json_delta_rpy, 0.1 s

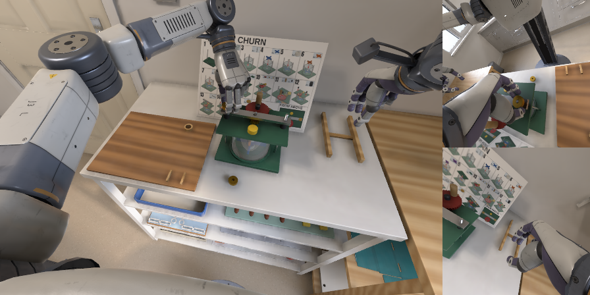R 531 -222 232, 0 0 -100, 100 -8 0, 36, tips 15 22 124, 23 72 126, 6 72 125, -10 41 66, -21 39 59. L 565 92 181, 0 0 -100, 82 57 0, 30, tips 14 -25 124, 24 -70 125, 6 -69 125, -10 -43 56, -22 -42 51. Base. Head 12 51. Camera 125 16 532, 62 13 -77, 21 -98 0

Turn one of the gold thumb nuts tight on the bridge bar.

{"left": {"position": {"x": -0.1, "y": -0.3, "z": 0.0}, "rotation": {"roll": -0.1, "pitch": 0.0, "yaw": 2.2}}}
